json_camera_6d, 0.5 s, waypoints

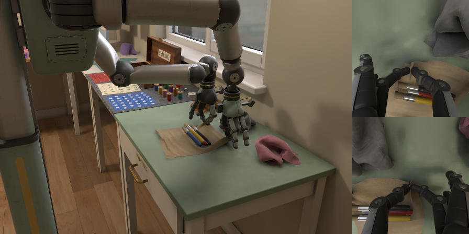R 201 66 1207, 1 91 41, 41 37 -83, 0, tips 0 -10 143, 23 78 145, 0 8 144, -23 78 145. L 127 16 1336, 1 93 37, 56 31 -77, 0, tips 0 10 144, 23 -84 143, 0 -7 145, -23 -77 145. Base. Camera 1327, -1 -92 -39
{"right": {"position": [0.201, 0.066, 1.207], "rotation": [0.911, -0.177, 0.371, 0.411, 0.373, -0.832], "gripper": 0.000, "thumb": [0.000, -0.010, 0.143], "index": [0.023, 0.078, 0.145], "middle": [0.000, 0.008, 0.144], "ring": [-0.023, 0.078, 0.145]}, "left": {"position": [0.127, 0.016, 1.336], "rotation": [0.831, -0.215, 0.512, 0.555, 0.306, -0.773], "gripper": 0.000, "thumb": [0.000, 0.010, 0.144], "index": [0.023, -0.084, 0.143], "middle": [0.000, -0.007, 0.145], "ring": [-0.023, -0.077, 0.145]}, "base": [0.000, 0.000, 0.000]}

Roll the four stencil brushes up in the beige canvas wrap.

{"right": {"position": [0.208, 0.063, 1.209], "rotation": [0.912, -0.177, 0.371, 0.411, 0.372, -0.832], "gripper": 0.000, "thumb": [0.000, -0.007, 0.142], "index": [0.023, 0.077, 0.146], "middle": [0.000, 0.003, 0.143], "ring": [-0.023, 0.078, 0.145]}, "left": {"position": [0.134, 0.012, 1.340], "rotation": [0.842, -0.216, 0.494, 0.539, 0.310, -0.783], "gripper": 0.000, "thumb": [0.000, 0.005, 0.142], "index": [0.023, -0.089, 0.140], "middle": [0.000, -0.001, 0.143], "ring": [-0.023, -0.077, 0.145]}, "base": [0.000, 0.000, 0.000]}
